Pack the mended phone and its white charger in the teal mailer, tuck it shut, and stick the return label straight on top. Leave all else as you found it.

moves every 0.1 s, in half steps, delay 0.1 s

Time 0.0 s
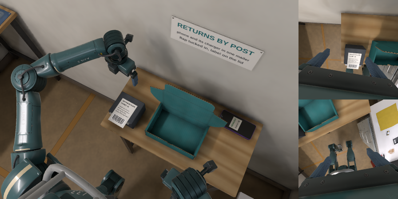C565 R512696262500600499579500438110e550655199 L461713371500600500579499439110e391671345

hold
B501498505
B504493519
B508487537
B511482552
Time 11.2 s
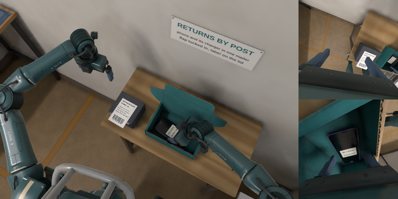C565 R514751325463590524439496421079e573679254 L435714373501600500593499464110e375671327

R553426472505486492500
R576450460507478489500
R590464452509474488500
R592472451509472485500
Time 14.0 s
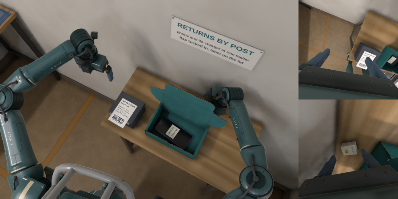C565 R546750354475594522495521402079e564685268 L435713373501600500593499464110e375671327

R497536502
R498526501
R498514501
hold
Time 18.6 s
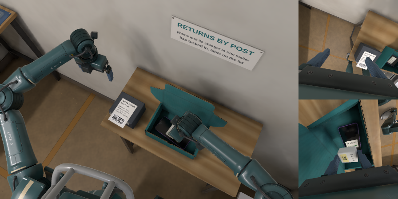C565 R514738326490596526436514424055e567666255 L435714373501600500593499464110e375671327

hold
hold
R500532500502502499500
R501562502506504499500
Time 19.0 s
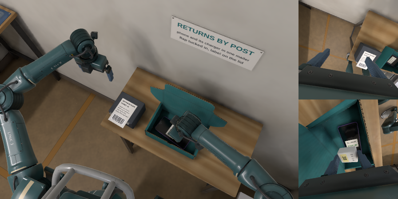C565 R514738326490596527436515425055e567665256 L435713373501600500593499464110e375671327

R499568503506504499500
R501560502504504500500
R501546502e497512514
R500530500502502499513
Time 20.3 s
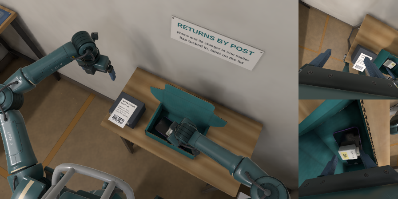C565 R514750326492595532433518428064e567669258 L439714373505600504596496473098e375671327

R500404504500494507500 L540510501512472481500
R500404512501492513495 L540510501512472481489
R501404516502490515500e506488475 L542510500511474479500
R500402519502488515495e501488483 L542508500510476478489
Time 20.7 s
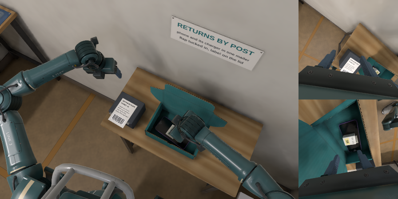C565 R514729326485594532435515425054e569665251 L448717373517597516598484492071e373673327

R497404518502490515500e501492490 L540508501510476478500
R498404520502490518495e500494496 L540508501510474478489
R501404521503490517500 L540510501507474477500
R503408524503488517495 L540508501506476475489
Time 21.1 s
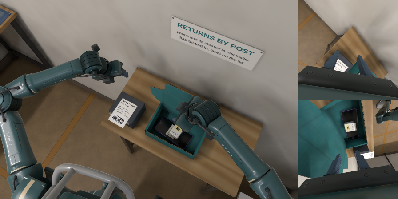C565 R514707330470590531440508420044e569662248 L457718373528592528594468509051e372674327

R515426536505486523500 L541508498506478475500e504502502
R529452550507486526495 L540508501506476475488
R537476557507486524500 L540508501506476475500
R535492553506488522495 L542508500505478474489
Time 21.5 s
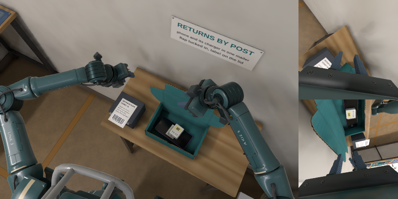C565 R517691337452582531448502414034e568664252 L466720373538584538584451524031e373675328

R522500531504492514500 L540508501504480472500
R508502509502498503495 L539506499504480472489
L538506497503480470500
R500500500500502500495 L539506499503480470488
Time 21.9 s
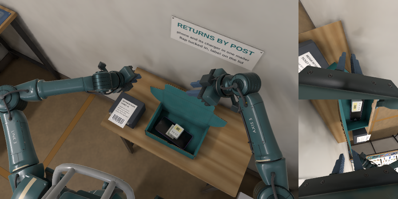C565 R522689344442576530454500411024e568669257 L475722373548574548567434535012e375678330

L542506500500482469500
R500500500500500500495 L539504499501484471500e515520509
L522504498501490483500e510510505
R500500500500500500495
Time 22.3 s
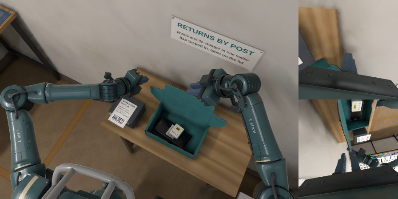C565 R522689344442576530453500412014e568669257 L484723373556562556545421542000e379682332

hold
R500500500500500500497
hold
R500502500500500500497
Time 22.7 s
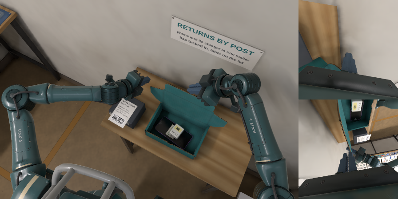C565 R522689344442576530453500411001e568669257 L484724373556560557543420543000e379683332

R498510497
R493518493
R492518486
R491514482
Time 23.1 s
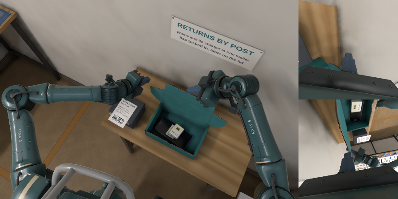C565 R521691344442576530453500412000e569670256 L484724373556560557543420543000e379683332

R487518475
R483522468
R485530467
R484538470e513504475
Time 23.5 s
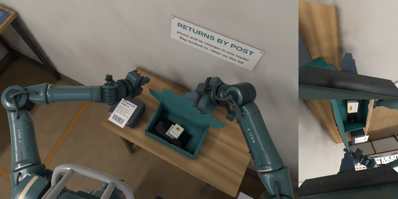C565 R518692338442575531453501412000e572671251 L484723373556560557543420542000e379683332

R487550475
R489562479
R494570487
R496556490
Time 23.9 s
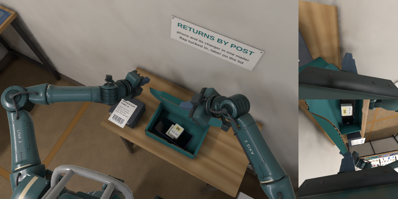C565 R515698332442575531453500412000e574672246 L484723373556560557543420542000e379683332

R499552494
R503554501
R506556510
R509546511
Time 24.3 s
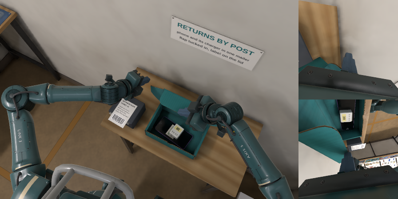C565 R514710331442576530453500412000e576676245 L484723373556560557543420543000e379683332

R504500502
R504452495501500497500e495476496
R523432502506500491500e494466490
R550440512512500485500e495472489 L500500500
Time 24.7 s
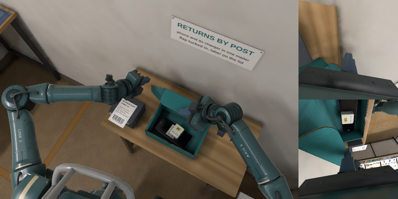C565 R515709331442576530453500412000e576676246 L484724373556560557543420543000e379683332

R572470510517502478500
R585498504521502473500
R589512499522502470500
R589512499522502467500
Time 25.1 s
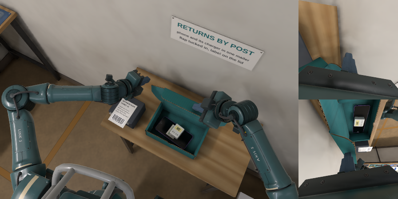C565 R529702333455579541454518413000e577673240 L484724373556560557543420543000e379683332

R589510499522502467500
R589510499522502467500e513510457
R587512500521502469500e512510458
R580514500521502469500e509512461
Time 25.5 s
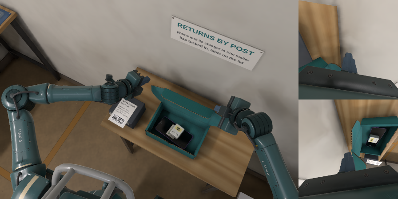C565 R549705333475580555460543419000e580676231 L484723373556560557543420543000e379683332

R568522500522502467500 L506500499
R548530498521502469500 L515498498
R527544498521504469500 L518498496
R511552498521504469500 L517500497
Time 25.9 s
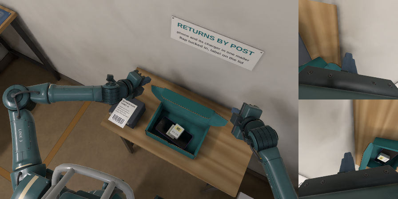C565 R564710333495574567472564428000e582680223 L486723373556560557543420543000e381683332

R499556498521502469500 L517498497
R493556497517502471500 L517498497
R493534497510500482500
hold
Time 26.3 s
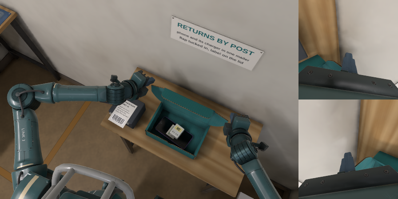C565 R565722332513562577487578439000e584685219 L490723372556560557543420543000e384682333

R500500500502500499500 L500500500
hold
hold
R495500503 L508498498
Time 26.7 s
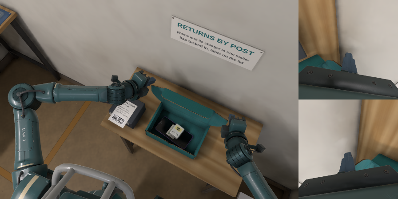C565 R565723332515560579489580441000e584686219 L490723372556560557543420543000e385683333

R489498505 L516498495
R486500499 L513500490
R484500493 L502500485
R481500488 L501498478
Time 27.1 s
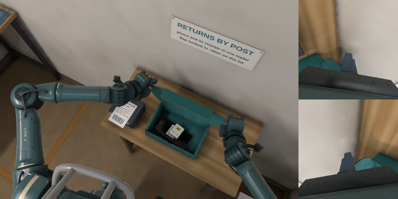C565 R563723332515560579489580441000e584686220 L492723371556560557543420543000e387682334

R477498486 L502498473
R473498484 L503498467
R465498482500500500500 L504496460499500498500
R461496482500508500500 L506496456499494498500
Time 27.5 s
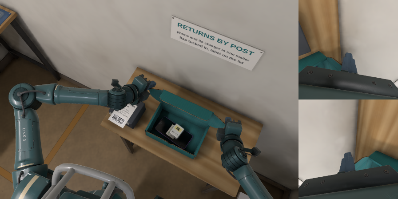C565 R561723329515560578489580441000e584686217 L490723367556561557543420543000e385682333

R463498483500516500500e498484523 L505496459500486500500e524486501
R462498488501520502500 L510498459500480500500
R461498494501518502500 L516498462502480499500
R462500500500506500500 L521498466500492500500
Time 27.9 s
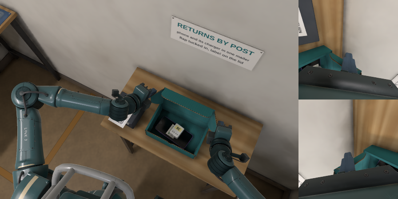C565 R553723325523560576483580442000e583684221 L491722358550560562538420547000e390680334

R467500504500492500500 L524500474500506500500
R478502506498478501500 L519502486500522500500
R491504508497468499500 L514504496498534501500
R497504511500464500500 L511504503498538501500
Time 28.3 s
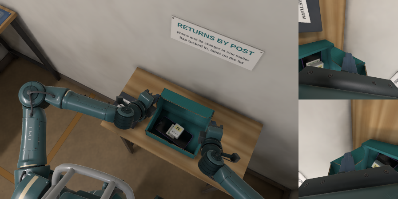C565 R546723325519561577485580441000e583683225 L496722352553560560540420545000e393680334

R500506512500466500500 L510506505500536500500
R501506509500478500500 L508506502502522499500
L504506500500508500500
R499504503500498500500
